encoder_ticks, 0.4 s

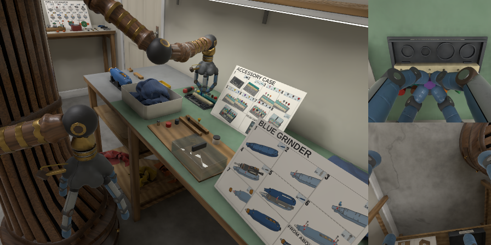R joints 86 37 -104 118 37 -104 -58, 503 -303 57, 0 0 -100, 0 100 0, 195, tips 0 -110 179, 109 0 179, 0 109 179, -109 0 179. L joints -4 55 85 84 -54 -89 -70, 580 660 82, 2 2 -100, -99 -15 -2, 13, tips 0 16 178, 16 0 178, 0 -16 178, -16 0 178. Torso joints 456. Base. Camera 903 -734 663, -26 83 -50, 94 34 7
3023,2467,869,3391,2469,860,1386,195,0,-110,179,109,0,179,0,109,179,-109,0,179,2002,2679,3013,3007,1433,1031,1257,13,0,16,178,16,0,178,0,-16,178,-16,0,178,456,0,0,2048

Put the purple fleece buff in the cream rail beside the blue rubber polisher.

3023,2467,869,3391,2469,860,1387,195,0,-110,179,109,0,179,0,109,179,-109,0,179,2003,2674,3015,3000,1438,1038,1260,0,0,10,175,6,0,173,1,-7,173,-7,0,173,456,0,0,2048
